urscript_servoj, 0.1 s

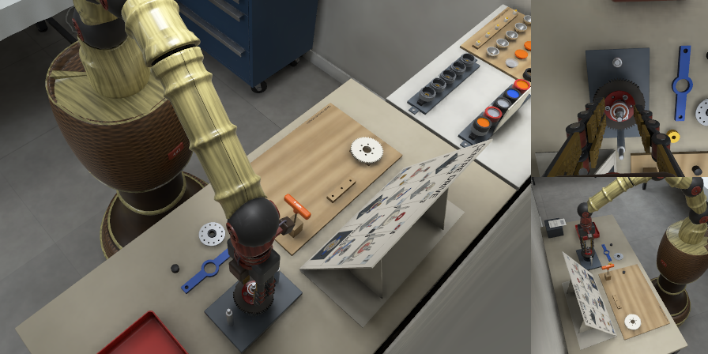R joints 20 32 23 72 0 53 78, 679 -231 112, 0 0 -100, -99 14 0, 41. Torso joints 245. Base. Camera 908 -507 1039, -34 45 -83, 79 61 1
servoj([0.3424, 0.5617, 0.4031, 1.2490, -0.0049, 0.9251, 1.3672])
rq_move(176)
set_torso([0.245])
set_base([0.000, 0.000, 0.0000])

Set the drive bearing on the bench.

servoj([0.3424, 0.5621, 0.4075, 1.2523, -0.0048, 0.9135, 1.3672])
